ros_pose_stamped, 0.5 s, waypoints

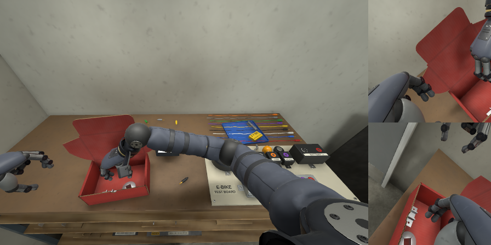R 469 87 945, 0 0 -100, 36 93 0, 52, tips 15 13 124, 24 80 125, 7 80 125, -10 40 66, -22 39 60. L 481 274 1052, 23 -11 -97, -88 41 -26, 44, tips 15 -17 124, 23 -76 125, 6 -77 126, -10 -40 67, -22 -39 59. Base. Head -22 40. Camera 129 -31 1428, 71 -29 -64, -38 -93 0
right_pose: {position: {x: 0.4689, y: 0.0867, z: 0.9447}, orientation: {x: 0.184, y: 0.983, z: 0.002, w: 0.002}}
right_gripper: {position: 0.0522}
right_thumb: {thumb_x: 0.0149, thumb_y: 0.0129, thumb_z: 0.1243}
right_index: {index_x: 0.0237, index_y: 0.0799, index_z: 0.1253}
right_middle: {middle_x: 0.0066, middle_y: 0.0803, middle_z: 0.1254}
right_ring: {ring_x: -0.0097, ring_y: 0.0400, ring_z: 0.0657}
right_little: {little_x: -0.0216, little_y: 0.0389, little_z: 0.0599}
left_pose: {position: {x: 0.4809, y: 0.2740, z: 1.0518}, orientation: {x: -0.533, y: 0.836, z: -0.110, w: 0.069}}
left_gripper: {position: 0.0441}
left_thumb: {thumb_x: 0.0151, thumb_y: -0.0174, thumb_z: 0.1241}
left_index: {index_x: 0.0234, index_y: -0.0764, index_z: 0.1253}
left_middle: {middle_x: 0.0062, middle_y: -0.0766, middle_z: 0.1258}
left_ring: {ring_x: -0.0099, ring_y: -0.0400, ring_z: 0.0666}
left_little: {little_x: -0.0216, little_y: -0.0389, little_z: 0.0593}
base: {forward: 0.0000, left: 0.0000, turn_left: 0.000}
head: {pan: -0.385, tilt: 0.698}

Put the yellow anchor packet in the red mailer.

right_pose: {position: {x: 0.4512, y: -0.1102, z: 0.9620}, orientation: {x: 0.296, y: 0.955, z: 0.000, w: -0.001}}
right_gripper: {position: 0.0524}
right_thumb: {thumb_x: 0.0150, thumb_y: 0.0127, thumb_z: 0.1242}
right_index: {index_x: 0.0237, index_y: 0.0800, index_z: 0.1253}
right_middle: {middle_x: 0.0065, middle_y: 0.0803, middle_z: 0.1253}
right_ring: {ring_x: -0.0097, ring_y: 0.0400, ring_z: 0.0660}
right_little: {little_x: -0.0214, little_y: 0.0389, little_z: 0.0600}
left_pose: {position: {x: 0.4807, y: 0.2736, z: 1.0520}, orientation: {x: -0.533, y: 0.836, z: -0.110, w: 0.070}}
left_gripper: {position: 0.0443}
left_thumb: {thumb_x: 0.0152, thumb_y: -0.0172, thumb_z: 0.1241}
left_index: {index_x: 0.0234, index_y: -0.0766, index_z: 0.1253}
left_middle: {middle_x: 0.0063, middle_y: -0.0768, middle_z: 0.1258}
left_ring: {ring_x: -0.0099, ring_y: -0.0400, ring_z: 0.0657}
left_little: {little_x: -0.0214, little_y: -0.0389, little_z: 0.0591}
